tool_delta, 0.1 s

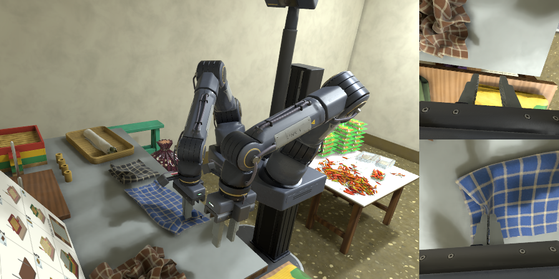R -29 582 765, -1 100 2, -60 -2 80, 2. L 69 477 544, -7 100 -5, 80 9 59, 34. Base. Camera 1390, 3 39 92, 100 -7 0

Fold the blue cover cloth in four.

R499500500500500500538 L500500500 B500500500
